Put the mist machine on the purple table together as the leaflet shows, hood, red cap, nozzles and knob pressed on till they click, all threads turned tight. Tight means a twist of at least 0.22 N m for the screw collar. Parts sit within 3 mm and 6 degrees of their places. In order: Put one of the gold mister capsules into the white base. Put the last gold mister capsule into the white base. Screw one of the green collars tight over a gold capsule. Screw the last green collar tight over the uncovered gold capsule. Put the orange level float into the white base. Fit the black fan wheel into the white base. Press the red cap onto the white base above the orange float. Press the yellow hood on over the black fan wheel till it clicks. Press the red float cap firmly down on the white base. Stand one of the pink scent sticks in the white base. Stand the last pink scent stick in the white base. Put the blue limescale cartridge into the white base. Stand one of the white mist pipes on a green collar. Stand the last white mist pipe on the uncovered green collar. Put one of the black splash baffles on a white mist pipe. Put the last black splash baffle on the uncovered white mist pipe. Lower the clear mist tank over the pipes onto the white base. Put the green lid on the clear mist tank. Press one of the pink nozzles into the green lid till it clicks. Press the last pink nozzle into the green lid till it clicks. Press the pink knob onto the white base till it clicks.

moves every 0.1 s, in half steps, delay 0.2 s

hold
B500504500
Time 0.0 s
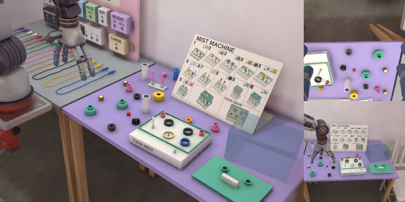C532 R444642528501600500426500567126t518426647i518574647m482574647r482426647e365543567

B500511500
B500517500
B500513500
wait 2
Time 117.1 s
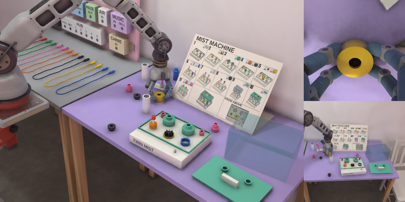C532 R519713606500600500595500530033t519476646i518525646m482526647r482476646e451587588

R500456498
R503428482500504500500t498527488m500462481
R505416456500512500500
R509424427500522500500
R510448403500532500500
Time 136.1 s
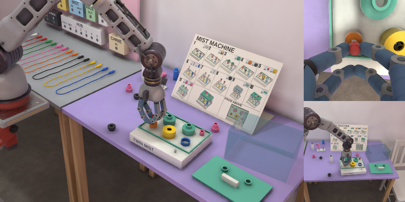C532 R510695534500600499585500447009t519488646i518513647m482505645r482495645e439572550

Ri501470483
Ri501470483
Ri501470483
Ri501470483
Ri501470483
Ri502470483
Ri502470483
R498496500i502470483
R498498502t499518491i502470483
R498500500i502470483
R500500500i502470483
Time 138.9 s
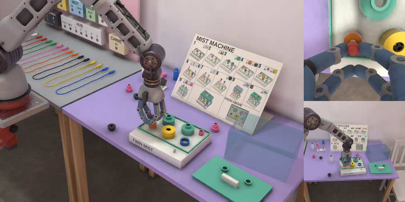C532 R510696534500600500585500447010t518486647i518512646m482506646r482494646e439573550

Rt500500499m500501499r500500499
Rt500498500i500503500m500502500r500498500
Rt500494499i500506500m500509500r500492500
R500500500t500492500i500507500m500511501r500489501
Rt500496500m500510501r500490501
Rt501500500i500502500r500493501
Rt500503500m500503500
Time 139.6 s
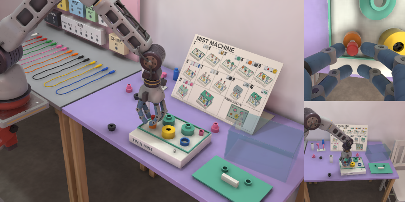C532 R510696534500600500585500447023t518479647i518518646m482514646r482487646e440573550

Rt500502500m500502500
hold
hold
R501470508
R503444522
R508452560
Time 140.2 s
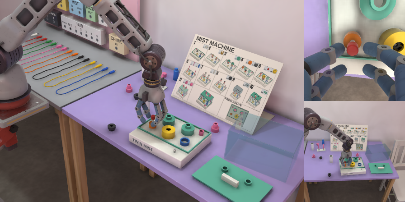C532 R510696534500600500585500447025t518479647i518520646m482520647r482480647e440573550

R512486595
R514504619
R516504619t500502500i500499500m500498500r500502500
R516504619t500503499i500497499m500496499r500504499
R514504619t500509497i500488496m500487496r500513496
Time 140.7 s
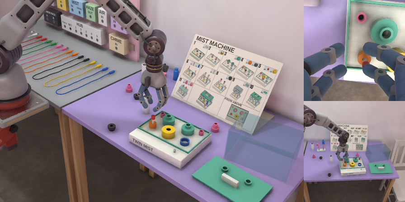C532 R512689551500600500585500447025t518480647i518520646m482520647r482480647e437569559

R514504619t500501500i500500501m500499500r500501500
R516506619i500502501r500497501
R516506619i500505502m500506502
R516504619
R516504619
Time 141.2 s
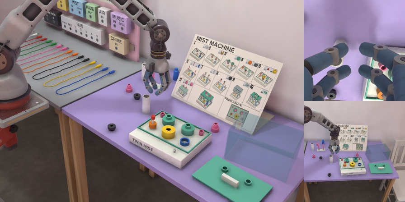C532 R516690581500600499585500447017t518484646i518516646m482515646r482485646e440572574

R516506619
R516506619
R514504615
R513504599
R509504576
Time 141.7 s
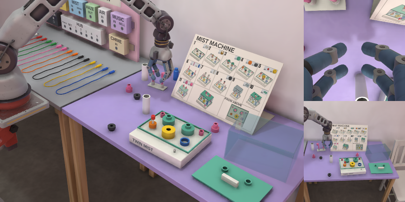C532 R520691612500600500585500447020t518482646i518518646m482518646r482482646e443578589

R505502542
hold
hold
hold
hold
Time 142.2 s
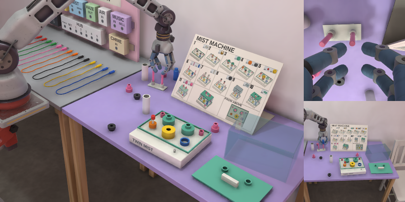C532 R521692628500600500585500447020t518482646i518518646m482518646r482482646e445583598

R498518500
R494534500t500501500i500499500m500499500r500501500
R494542500t500505500i500496500m500495500r500505500
R498532500
R500522500t500505500i500496500m500495500r500505500
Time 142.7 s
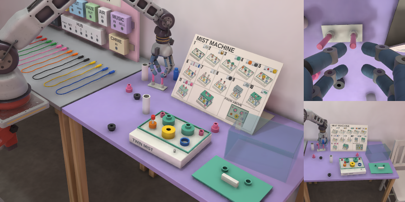C532 R521696628500600500585500447019t518483646i518518646m482518646r482482646e446584598

Rt500505500i500496500m500495500r500505500
Rt500505500i500496500m500495500r500505500
Rt500505500i500495500m500495500r500505500
Rt500499500i500501500m500495500r500505500
Ri500500499m500495500r500505500
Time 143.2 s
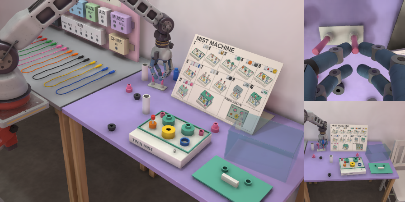C532 R521700628500600500585500447007t518490647i518513647m482510647r482490647e447586598

Rt500504498i500494498m500497498r500503498
Rt500509497i500489496m500493496r500507496
Rt500512495i500484494m500488493r500512493
R500486500i500484493m500488494r500512494
R500460498
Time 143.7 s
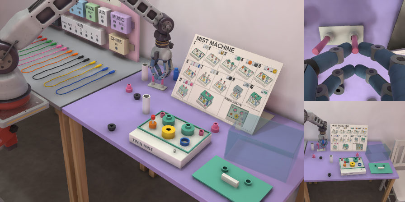C532 R521700628500600500585500447006t518491647i518512647m482506646r482494646e447586598

R509446477
R520458439t500509497i500486495m500491496r500509496
R532476408t500506498i500491497m500495498r500505498
R535488393t500505499i500492498m500497499r500504499
R537492393t500505498i500492497
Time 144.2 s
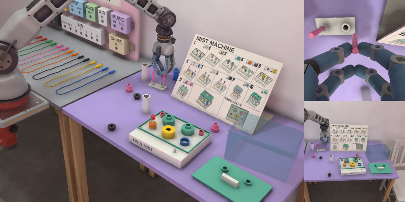C532 R523691620500600500585500447005t518491647i518512647m482506645r482494645e445582595

R537494391
R537494391m500496498
R535494391
R535492391
R535492391
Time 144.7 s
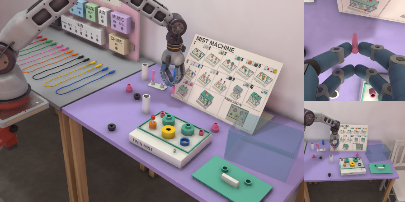C532 R533689593500600500585500447006t518491647i518512647m482506646r482494646e449583581

R537492391
R537494393
R537494393
R537494393
R537496391498498500500
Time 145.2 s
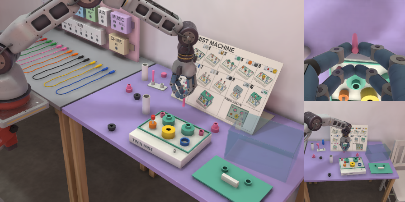C532 R542687565500600500585500447006t518491647i518512647m482507646r482494646e454587567

R537494391
R537494391
R537494393500500500500
R532494406t500506497m500495498r500505498
R525496426t500507497i500491496m500494498r500506497
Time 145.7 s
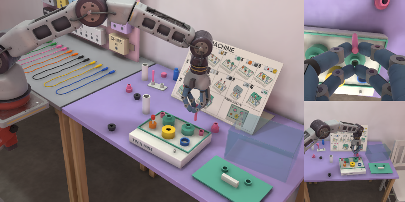C532 R551685538500600500585500448006t518491647i518512647m482507646r482494646e460599554

R515496453i500490496m500494497
R507500478
hold
hold
hold
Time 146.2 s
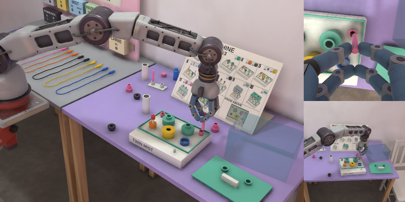C532 R556684524500600500585500448005t518491647i518512647m482506645r482494646e464611545

R500500502
R498504504
R496506506500500498500
R494508506
R496508504
R498512500
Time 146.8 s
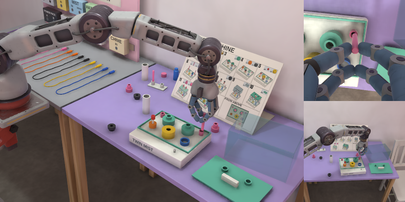C532 R555686525500600500585499448005t518491647i518512647m482506645r482494646e464610545

R500512500
R500512500
R500512500
R500512500
R500512500
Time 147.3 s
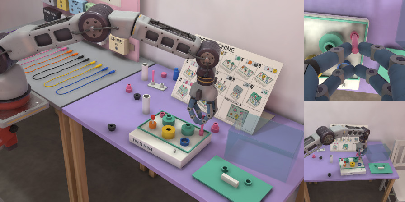C532 R555688525501600500585499448005t518491647i518512647m482506645r482494646e464609545

R500512500
hold
hold
R500500500
hold
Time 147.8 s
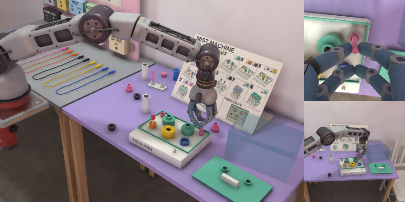C532 R555691525501600500585499448005t518491647i518512647m482506645r482494646e464610545

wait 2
Rt500504499i500494498m500496499r500504499
R500502500t500501500i500499500m500499500r500501500
Rt500499500i500501500m500501500r500499500
hold
Rt500499499i500501499m500501499r500499499
Rt500499500i500501500m500501500r500499500
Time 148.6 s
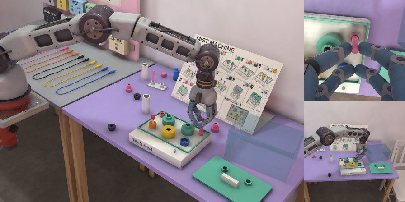C532 R555691525501600500585499448008t518489647i518514647m482508646r482493646e464610545

Rt500496500i500504500m500504500r500496500
Rt500494500i500505500m500507501r500492501
R500496502t500499500i500501500m500503501r500496501
R497472508t500498500i500502500m500505501r500495501
R492452525t500497499i500503499m500505500r500495500
R478460558i500502500m500505500r500495500
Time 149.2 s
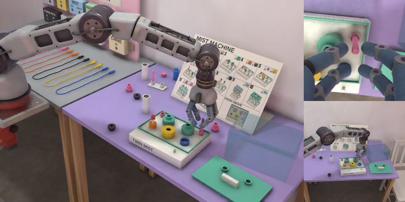C532 R555691526501600500585499448016t518485647i518517647m482513646r482487646e464610545

R464490591
R457504609500498500500i500499500
R455508611
R455508611i500499500
R455508609502498502500
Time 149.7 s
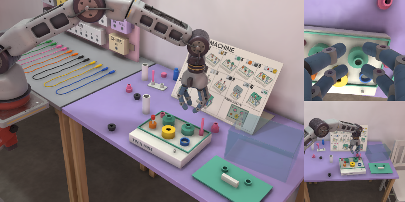C532 R547685544501600499586499448022t518482646i518519647m482518646r482482647e458595554

R457506609
R457506609500498502500
R457506611500498500500
R457508609
R457508609500498500500
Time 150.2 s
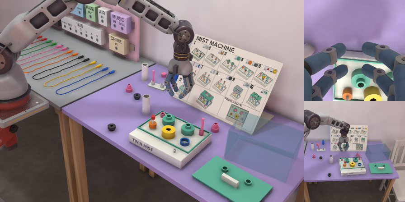C532 R536687572500600500586500449021t518481646i518518647m482518646r482482647e452584568

R457508609
R457508611
R457508609502498502500
R457508609
R457506609500498500500
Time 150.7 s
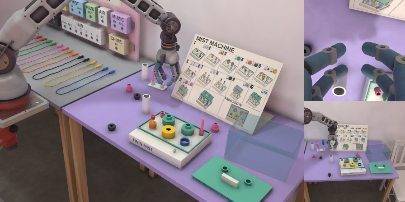C532 R525689600500600499587499450021t518481646i518518647m482518646r482482647e446579582

R457508611500498500500
R457508607
R464508589
R472504568
R486502537
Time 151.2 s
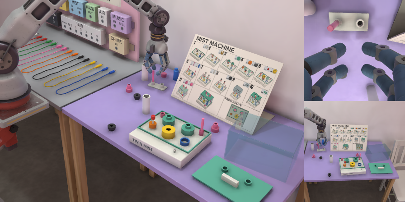C532 R514691627500600500588500452021t518481646i518518647m482518646r482482647e441578596

R495500514
hold
R500500500
hold
R498510500500498500500
R494526500
R492538501t500502500i500496500m500497500r500504500
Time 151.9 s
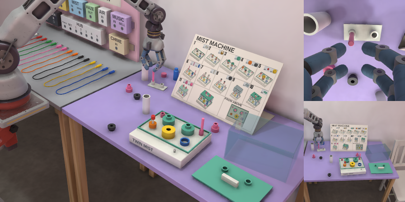C532 R511692634500600500588500452021t518481646i518518647m482518646r482482647e439578601

R494538500t500504500i500495500m500495500r500505500
R498528500i500495500r500505500
Rt500504500i500495500m500495500r500505500
R500504500t500504500i500495500m500495500r500505500
R500500500t500504500i500495500m500495500r500505500
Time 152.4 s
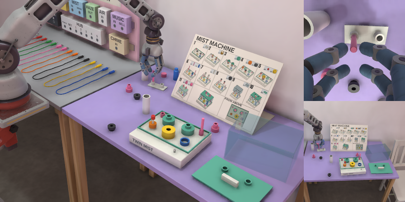C532 R510699634500600500588500453014t518485646i518514647m482514647r482486647e441581602

Rt500504500i500495500m500495500r500505500
Rt500499500i500500499m500495500r500505500
Ri500500499m500495500r500505500
Rt500504499i500492497m500496498r500505498
Rt500509497i500487495m500491495r500509495
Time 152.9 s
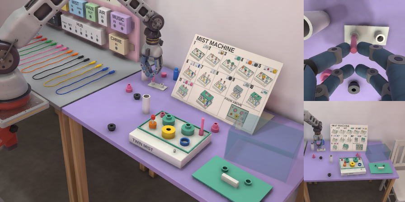C532 R510700634500600500588500453007t518488647i518511648m482508647r482493647e442581602

R500496500t500511495i500483493m500487492r500513492
R500474500m500488493
R501452492t500511496m500488494
R505450460r500512494
R509464421
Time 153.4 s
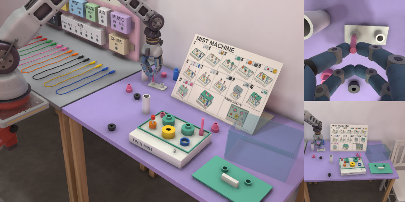C532 R510698634500600500588500453005t518488646i518509646m482506645r482495646e441580602

R511476397
R511482391
R513488389
R513488389500502500500
R513490389
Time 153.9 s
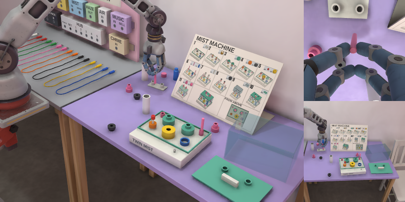C532 R512689616500600500588500453005t518489647i518509647m482506645r482495645e438573591

R513486391
R513486391
R511488389
R511490389
R513488389
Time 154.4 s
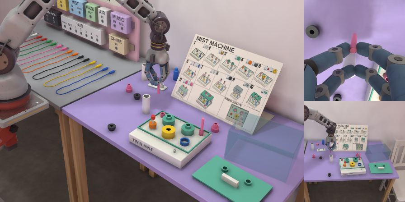C532 R516686588500600500588500452005t518489647i518509647m482506645r482495645e438570577

R513488391
R511490397500502500500
R509504421
R507516449
R503516478
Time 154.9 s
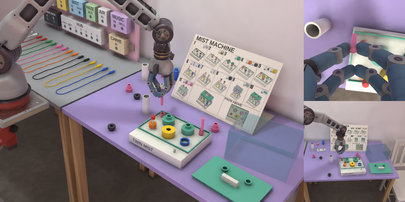C532 R519683560500600501587500451005t518489647i518509647m482506645r482495645e439570563

R501504492498500500500
hold
R500500500
hold
R500502500500500502500
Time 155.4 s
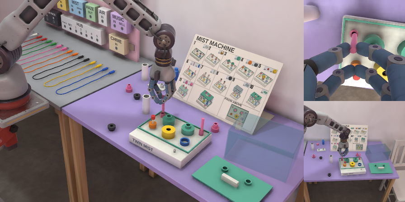C532 R520685553500600500587500451005t518489647i518509647m482506645r482495645e440572560

R502504500502500504500
R502508500504500504500
R500512498
R500512500
R500512500
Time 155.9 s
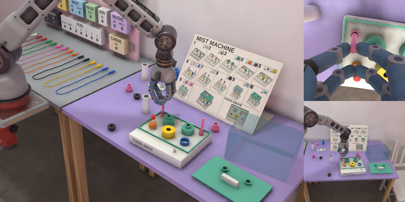C532 R520686553498600502587503451005t518489647i518509647m482506645r482495645e441573560

R500512500
R500512500
R500512500
R500512500
R500510500
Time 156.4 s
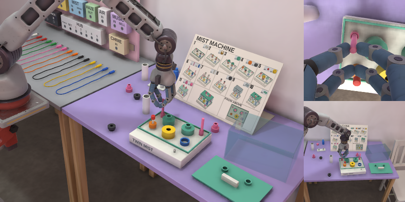C532 R520689553498600502587503451005t518489647i518509647m482506645r482495645e443574559

hold
R500502500
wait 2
Rt500505497i500492497m500494497r500506497
R500502500t500501500i500499500m500499500r500501500
Rt500499500i500501500m500501500r500499500
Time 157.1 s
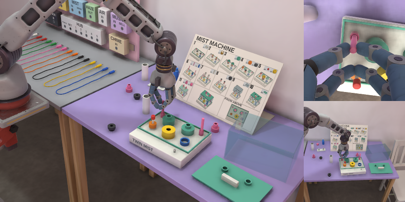C532 R520691553498600502587503451005t518489647i518509647m482506645r482495645e444575559

hold
Rt500499500i500501500m500501500r500499500
Rt500499500
Rt500495500i500505500m500505500r500495500
R500494500t500499500i500502500m500503500r500497500
R500466504t500497499i500504499m500506500r500493500
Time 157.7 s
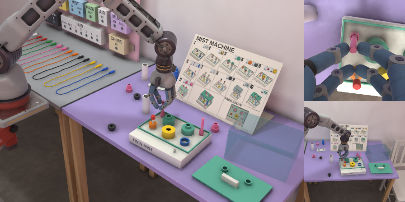C532 R520691553498600502587503451009t518486647i518512647m482508646r482493646e444575559

R499444516t500495500i500506500m500509501r500491501
R495452550500492500500t500491500i500509500m500512501r500488501
R494478585500486500500t500490500i500511500m500512500r500488500
R493502607500482500500t500494500m500508500
R491510611500482500500m500505500r500495500
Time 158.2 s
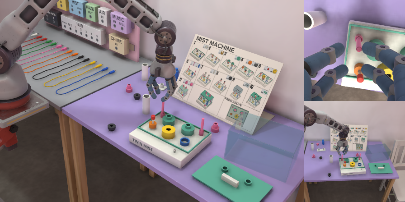C532 R519683559498600502589503454027t518478647i518520647m482520647r482481647e440572562

R491518611500480500500
R493516611500480500500
R493516611500482500500
R495516611500482498500
R497516610502482498500
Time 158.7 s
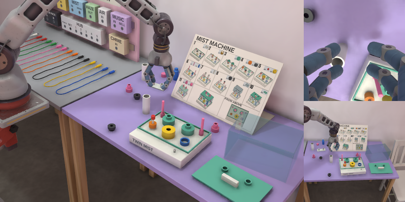C532 R517686587498600501595502469037t518473647i518527647m482526646r482474647e440572575

R501518610502480500500
R509516610500480500500
R517518609500482498500
R527518606500482498500
R537518604502482500500
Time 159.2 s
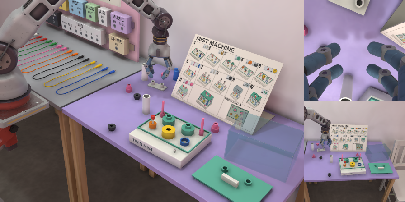C532 R518690615498600500599501486037t518473647i518527647m482526646r482474647e442576589

R552516595500480500500
R566516586500480498500
R577516579500482498500
R581514571502484498500
R570512558502486500500
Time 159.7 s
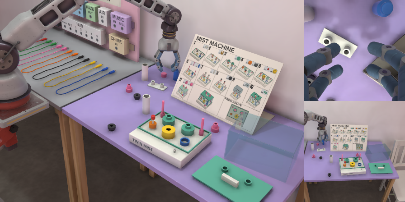C532 R530694640499600499600501502037t518473647i518527647m482526646r482474647e450592603

R551508541500488500500
R528506522500494498500
hold
hold
hold
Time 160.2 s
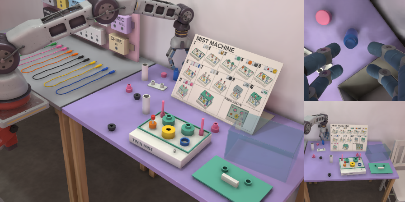C532 R543696651499600499599501512037t518473647i518527647m482526646r482474647e459617611

R500502498
R494514496
R490526495
R492536497
R496540498t500503500i500498500m500499500r500502500
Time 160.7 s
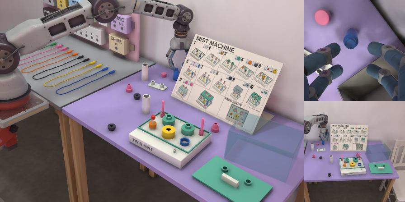C532 R542698650500600500599500511037t518473647i518527647m482526646r482474647e459616611

R498538498t500506500i500495500m500495500r500505500
R498528498t500509500i500491500m500492500r500509500
R500518500t500510500i500489500m500489500r500511500
R500508500t500506500i500495500m500495500r500505500
Rt500500499i500500499m500495500r500505500
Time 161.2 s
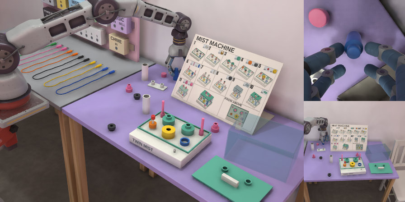C532 R541707650500600500599500511024t518480647i518521647m482521647r482480647e459617611

Rt500504498i500495498m500497499r500503499
Rt500509497i500487496m500491497r500509497
Rt500513496i500482494m500487494r500514494
Rt500514495i500480493m500487494r500514494
R500484500r500509496
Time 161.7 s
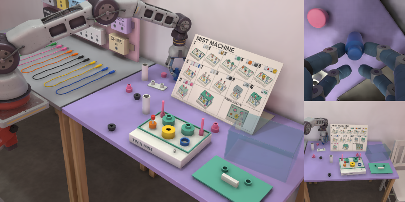C532 R541707650500600500599500511021t518482647i518520647m482511645r482489645e459618611

R500458500m500494498r500506497
R496424494i500481493
R491402485
R482394465
R472404446
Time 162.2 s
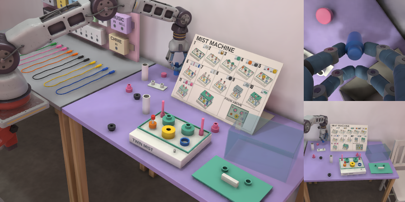C532 R541700650500600500599500511020t518483647i518519647m482507643r482495643e458614610

R461426426
R452454413500500502500
R449478399
R453494393
R463504388500502500500
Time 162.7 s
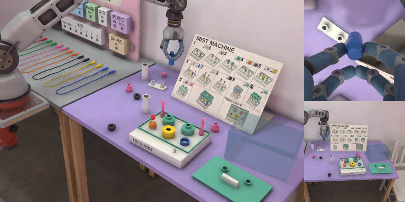C532 R532678632500600500599500511020t518483647i518519647m482507643r482495643e449590600

R474508385
R484508383
R494508384500502502500
R502508384
R506508381
